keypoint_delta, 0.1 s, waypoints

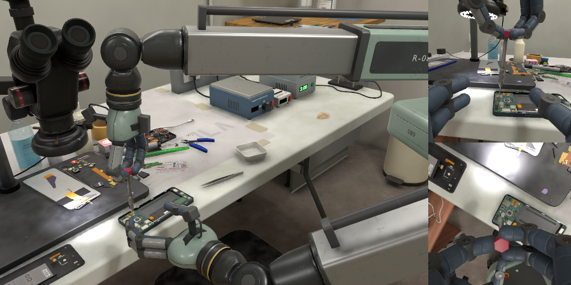R -180 382 603, -10 99 -2, 22 4 98, 3, tips 0 -12 129, 12 8 131, -12 9 129. L -132 443 550, -73 0 69, 69 0 73, 70, tips 0 44 144, 12 -43 145, -12 -43 145. Camera 509, -2 46 89, 100 3 0

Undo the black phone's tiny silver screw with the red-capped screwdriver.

R499500501491499510507501491t500508495i500494497m500492495 L501500501494500495502500501t500500500i500500500m500500500
